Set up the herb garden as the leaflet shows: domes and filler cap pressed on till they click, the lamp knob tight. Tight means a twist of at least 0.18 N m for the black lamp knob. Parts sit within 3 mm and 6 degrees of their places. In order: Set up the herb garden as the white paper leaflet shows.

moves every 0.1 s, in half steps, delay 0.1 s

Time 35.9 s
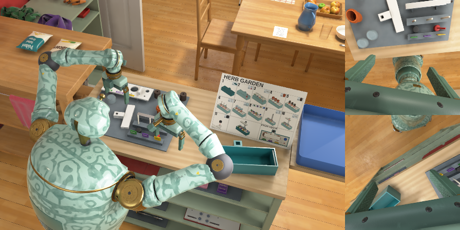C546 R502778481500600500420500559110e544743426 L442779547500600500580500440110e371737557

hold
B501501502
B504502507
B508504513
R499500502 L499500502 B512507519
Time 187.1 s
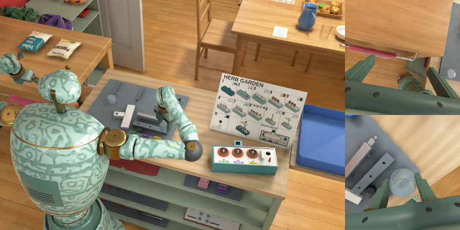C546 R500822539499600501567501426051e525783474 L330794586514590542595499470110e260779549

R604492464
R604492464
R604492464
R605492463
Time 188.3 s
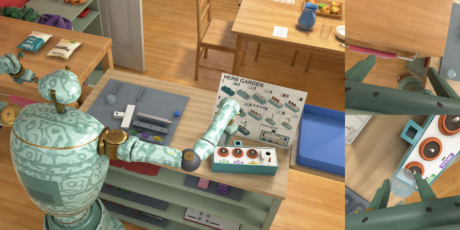C546 R567817516498600500567501426051e523782461 L330794586514590542595499470110e260779549

R596520467
R565528477
R532534488
R514526493
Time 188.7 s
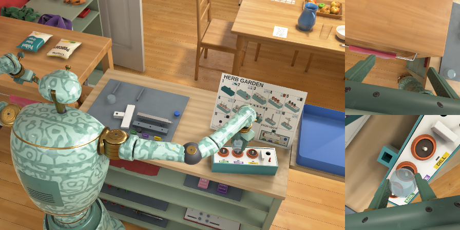C546 R583822510499600500567501426051e525784471 L330794586514590542595499470110e260779549

R506516496
R503510497
hold
hold
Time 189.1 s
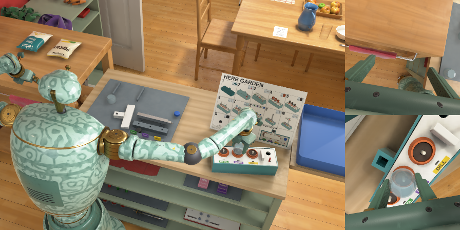C546 R585826509500600500567500426051e525784471 L330794586514590542595499470110e260779549

R500500500
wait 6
R499500497
hold
R501498498
hold
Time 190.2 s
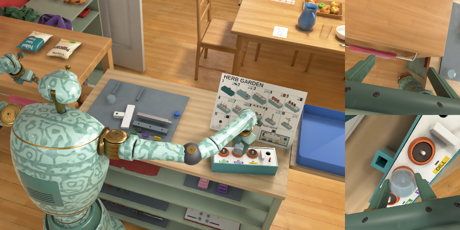C546 R585826509500600500567500426051e525784471 L330794586514590542595499470110e260779549

R500500500501500503500
R500500496507500508500
R499502493511500514500
R498502495508500510500
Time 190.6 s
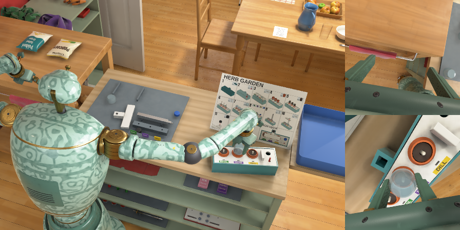C546 R585826509498600502567503426051e525784472 L330794586514590542595499470110e260779549

hold
R501502498
R501506498
R497506501
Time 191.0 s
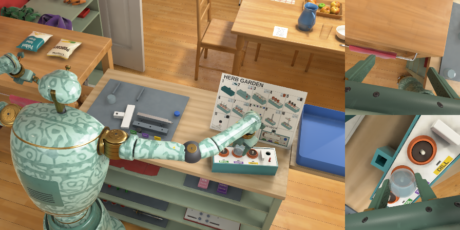C546 R585827508493600506567509426051e525785473 L330794586514590542595499470110e260779549

R494502504
R494500504495500496500
R497502501493500492500
R501504498491500491500
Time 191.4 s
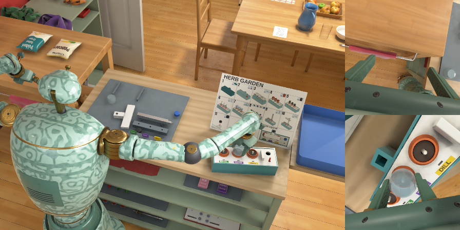C546 R584828509494600504567507426051e525785472 L330794586514590542595499470110e260779549

R501504498491500491500
R501502498494500495500
hold
hold
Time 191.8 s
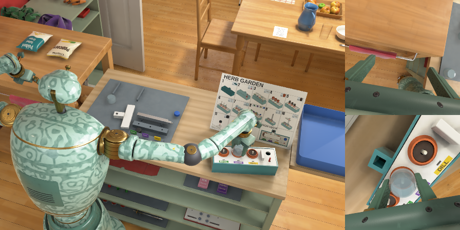C546 R584828509500600498567499426051e525785471 L330794586514590542595499470110e260779549

hold
R498502499
R498504499
R500504500
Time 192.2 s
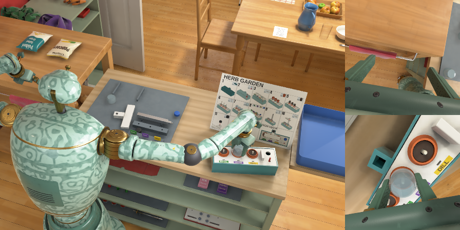C546 R584829509500600498567499426051e525785471 L330794586514590542595499470110e260779549

R500504500
hold
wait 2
R500506500
R500510500
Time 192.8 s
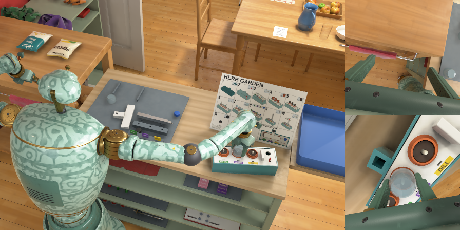C546 R584829509500600498567499426051e525785470 L330794586514590542595499470110e260779549

R500514500
R501520498
hold
R500518500
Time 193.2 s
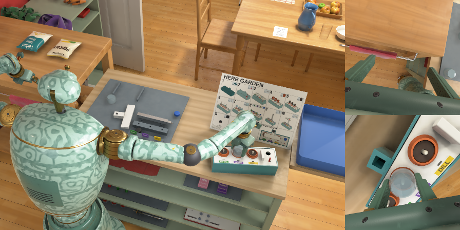C546 R584830509501600499567498426051e525785470 L330794586514590542595499470110e260779549

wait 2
R500510500
R500502500
R500500500
hold
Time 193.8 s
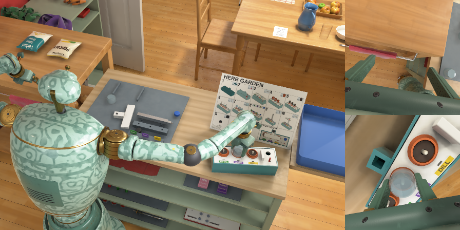C546 R584830509500600498567498426051e525785470 L330794586514590542595499470110e260779549

hold
R500500500500500500515
hold
hold
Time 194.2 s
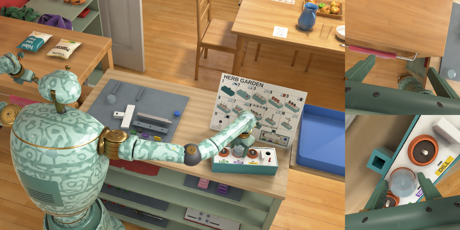C546 R584830509500600498567499426066e525785470 L330794586514590542595499470110e260779549

hold
R498494499
R500468500
R495438502
R471432515
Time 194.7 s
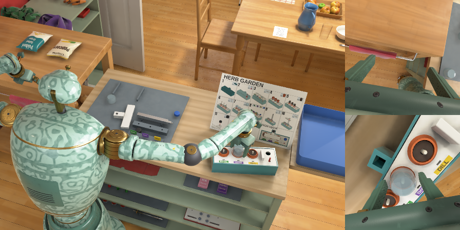C546 R584827509500600498567499426066e525785471 L330794586514590542595499470110e260779549

R444442531
R423466544
R410488553
R404502555
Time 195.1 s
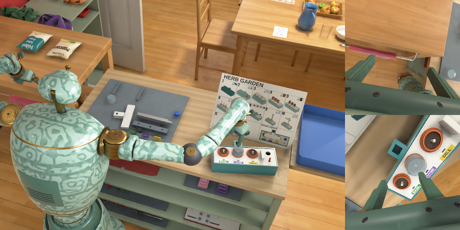C546 R574815515501600498567498426066e524783469 L330794586514590542595499470110e260779549

R401508558
R403510557
R403512557
R403512557
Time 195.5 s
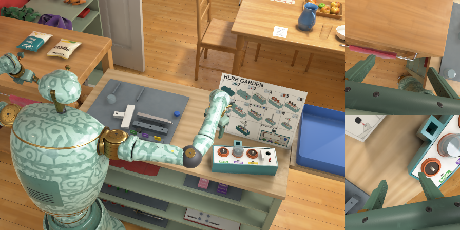C546 R554816528501600498567498426066e524783467 L330794586514590542595499470110e260779549

R403510557499500502500
R403510557
R403512557
R403510557
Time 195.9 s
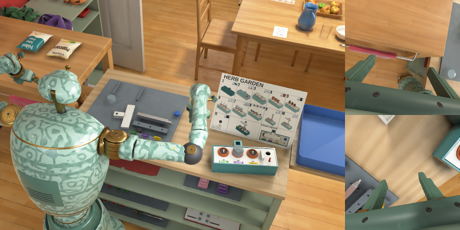C546 R534819541501600499567498426066e525785473 L330794586514590542595499470110e260779549

R403510557e502512563
R405510558
R405510558
R406510556e490508579
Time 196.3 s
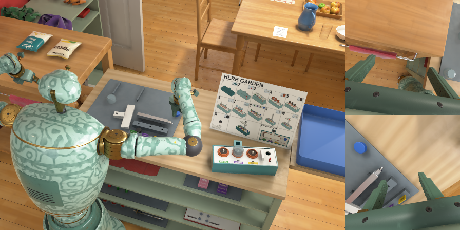C546 R513821554501600499567499426066e525788487 L330794586514590542595499470110e260779549

R406510556e486500579
R406508556e479500583
R405510558e473500587
R405510558e470500585
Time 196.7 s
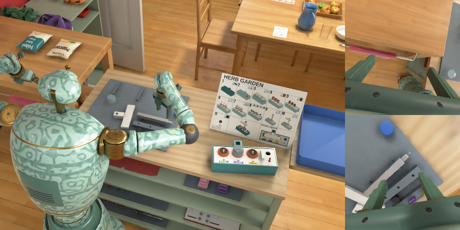C546 R493823566501600499567499426066e522789505 L330794586514590542595499470110e260779549

R407508559
R408508557
R405510558e447496581
R405510558e442496579
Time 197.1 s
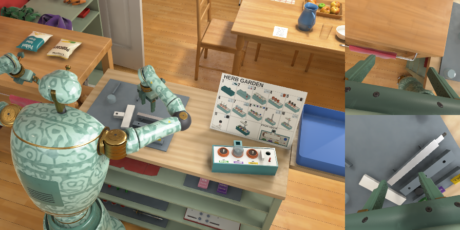C546 R472826579500600499567499426066e514789524 L330794586514590542595499470110e260779549

R405508558e434504576
R405510558
R407510559
R408510557
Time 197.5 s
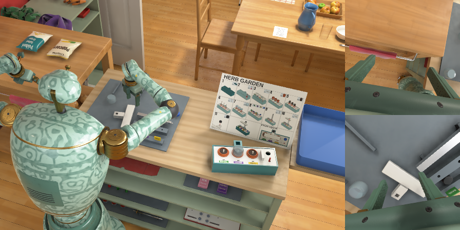C546 R452828592500600499567499426066e499789541 L330794586514590542595499470110e260779549

R408510557e418490555
R407514559
R411520554
R432526542
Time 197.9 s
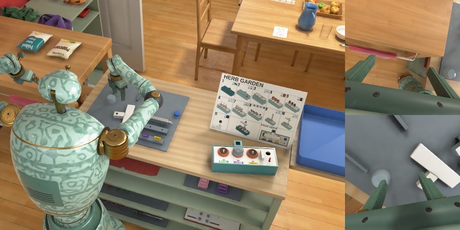C546 R432831604500600499567499426066e481788554 L330794586514590542595499470110e260779549

R456530528
R479522517
R493510506
R499502502
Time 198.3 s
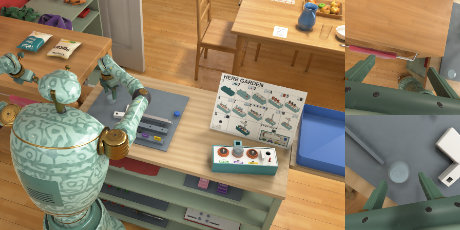C546 R421836611500600499567499426066e468790558 L330794586514590542595499470110e260779549

hold
hold
hold
R502504505503500499500
R504510511
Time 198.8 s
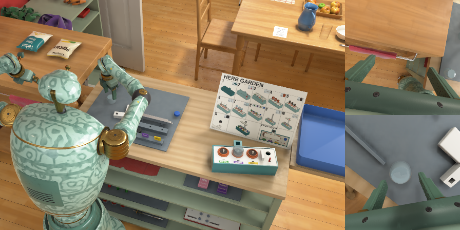C546 R421836611500600500567500426066e468790558 L330794586514590542595499470110e260779549

R503524508502500501500
R503534503
R502534501
R500528500
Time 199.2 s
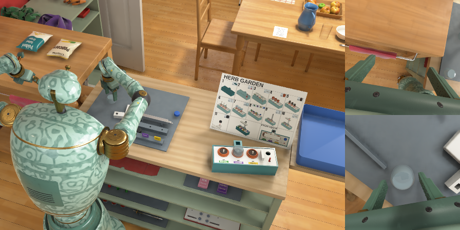C546 R421841613500600501567501426066e468793558 L330794586514590542595499470110e260779549

R498518499
R501508498
R501502498
hold
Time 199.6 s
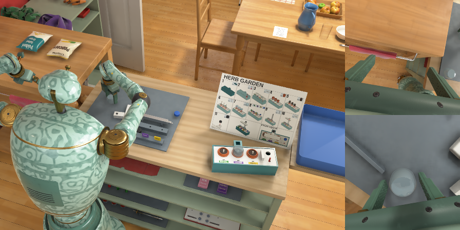C546 R421846613500600501567501426066e468796558 L330794586514590542595499470110e260779549

hold
R500498500500500500460
R500498500500500500460
R500500500500500500460
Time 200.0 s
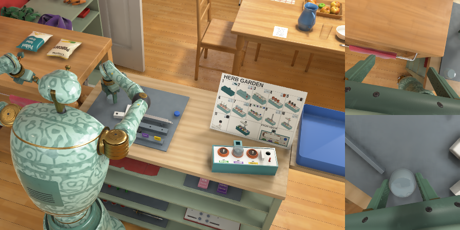C546 R422846613500600501567501426051e468796558 L330794586514590542595499470110e260779549

R499500497500500500490
R499494497500500500490
R501466498500500500490
R507438494
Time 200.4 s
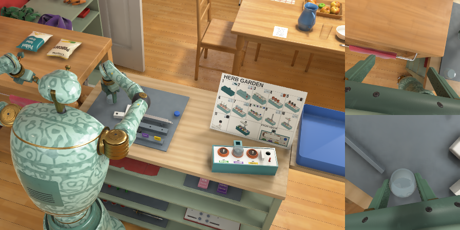C546 R421845613500600501567501426051e468796558 L330794586514590542595499470110e260779549

R537436473
R566452451500502500500
R587468441500504500500e595496460
R591480436498506499500e593504450
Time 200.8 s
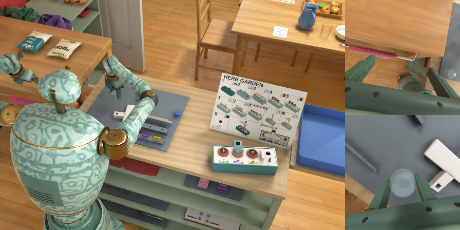C546 R431833606500600503567502425051e478789555 L330794586514590542595499469110e260779549

R592488434496506498500
R593488433
R592490434497504501500
R591488436497506501500
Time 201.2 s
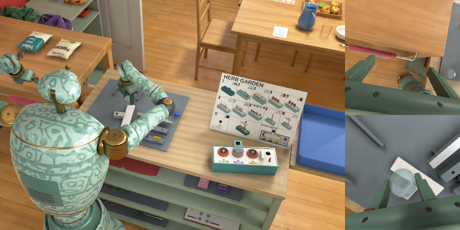C546 R451830593500600502564501423051e497789543 L330794586514590542595499470110e260779549

R592488434498506499500
R590488433498506499500
R592490434
R592490434498504499500
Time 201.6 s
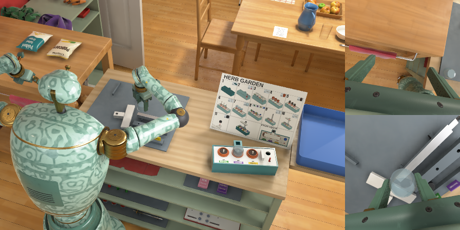C546 R470827579500600502561501421051e513788525 L330794586514590542595499470110e260779549

R592488434498506499500
R592488434
R592488434500504500500
R591488436500506500500
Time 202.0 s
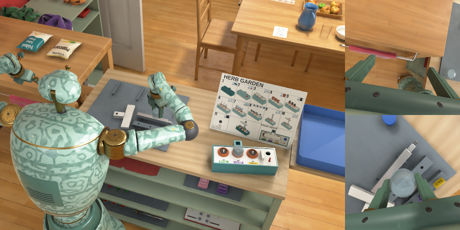C546 R490825565500600501558501419051e522786505 L330794586514590542595499470110e260779549

R591488436498506499500
R592488434498504499500
R592488434498504499500
R591488436500506500500
